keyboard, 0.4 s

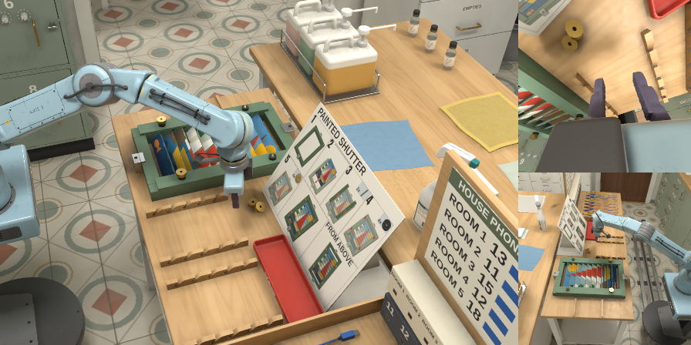R -39 1025 1060, 5 100 -2, -1 -2 -100, 37. Base. Camera 1968, 1 67 74, 100 -2 0

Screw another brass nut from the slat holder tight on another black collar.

> d23 f26 w31 e14 l2
